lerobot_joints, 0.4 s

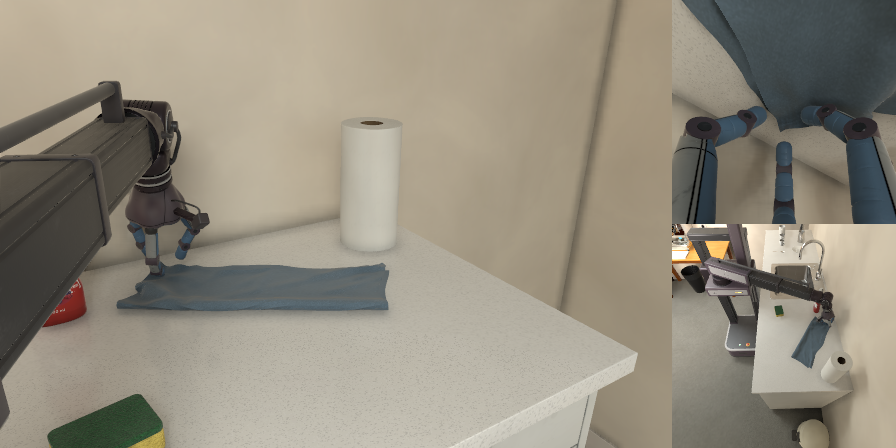R joints -65 198 197 3 -74 -118, 420 824 941, 7 27 -96, -100 -3 -8, 40, tips 0 -28 147, 24 14 147, -24 14 147. Torso joints 697. Camera 250 -27 1330, 48 80 -37, 86 -51 1
{"j1.pos": -65.0, "j2.pos": 198.0, "j3.pos": 196.9, "j4.pos": 3.2, "j5.pos": -73.9, "j6.pos": -117.5, "grip.pos": 28, "thumb_x.pos": 0.0, "thumb_y.pos": -28.1, "thumb_z.pos": 147.0, "index_x.pos": 24.1, "index_y.pos": 13.9, "index_z.pos": 147.1, "middle_x.pos": -23.8, "middle_y.pos": 13.9, "middle_z.pos": 146.7, "t1.pos": 697.0}

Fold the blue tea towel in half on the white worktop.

{"j1.pos": -63.7, "j2.pos": 164.3, "j3.pos": 163.2, "j4.pos": -1.4, "j5.pos": -57.4, "j6.pos": -117.9, "grip.pos": 28, "thumb_x.pos": 0.0, "thumb_y.pos": -28.2, "thumb_z.pos": 146.9, "index_x.pos": 24.4, "index_y.pos": 14.0, "index_z.pos": 147.1, "middle_x.pos": -23.9, "middle_y.pos": 13.8, "middle_z.pos": 146.8, "t1.pos": 696.3}
